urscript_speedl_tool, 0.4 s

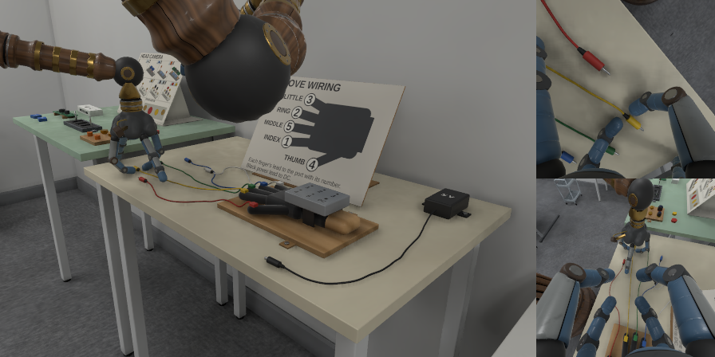R -149 87 940, -64 66 40, 77 53 36, 56, tips 0 -38 178, 38 0 179, 0 38 179, -38 0 179. L -379 372 1136, 0 100 0, -74 0 -67, 21, tips 0 20 163, 146 0 158, 0 -20 163, -146 0 158. Base. Camera 373, 0 33 94, 100 0 0

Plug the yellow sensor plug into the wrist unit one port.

speedl(in_tool([0.000, 0.000, 0.000, 0.00, 0.00, 0.00]), a=5) # right
rq_move(182) # right
set_thumb([0.000, 0.000, 0.000]) # right
set_index([0.000, 0.000, 0.000]) # right
set_middle([0.000, 0.000, 0.000]) # right
set_ring([0.000, 0.000, 0.000]) # right
speedl(in_tool([-0.002, -0.001, -0.001, 0.00, 0.00, 0.00]), a=5) # left
rq_move(240) # left
set_thumb([0.000, -0.013, 0.000]) # left
set_index([0.000, 0.000, 0.000]) # left
set_middle([0.000, 0.014, 0.000]) # left
set_ring([0.000, 0.000, 0.000]) # left
set_base([0.000, 0.000, 0.000])
